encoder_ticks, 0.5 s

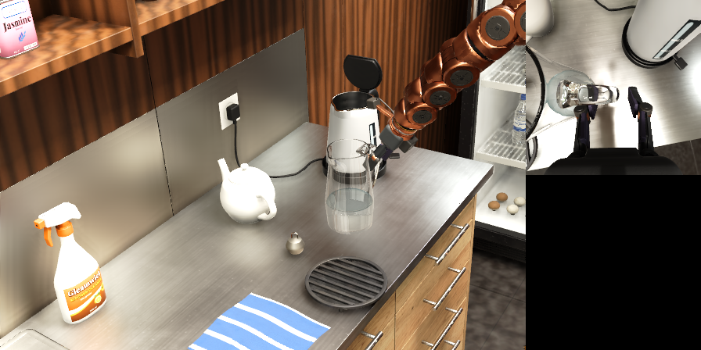R joints 45 6 2 30 -42 4 -137, 424 -432 139, 31 -46 -84, -80 -61 4, 48. Torso joints 645. Camera 883 1066 991, -10 -87 -49, -98 16 -8
2562,2118,2073,2385,1567,2098,490,48,645

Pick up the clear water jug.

2573,2130,2045,2383,1605,2082,554,37,645
